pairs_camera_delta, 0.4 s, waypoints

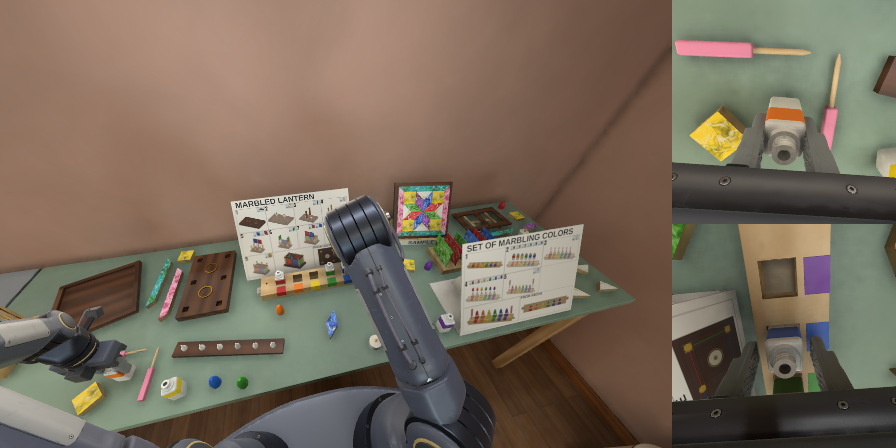R 35 152 827, 0 74 67, 21 66 -72, 48. L -571 380 585, 0 74 67, 99 -11 13, 31. Base. Camera 734, 0 -74 -67

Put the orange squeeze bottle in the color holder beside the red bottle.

R: position x=+14 y=-61 z=-69 rotation rx=+0.0 ry=-13.0 rz=-12.0 | L: position x=+20 y=-41 z=-29 rotation rx=+0.0 ry=+2.1 rz=+1.9 grip=-6 | base forward=+0 left=+0 turn_left=+0.0
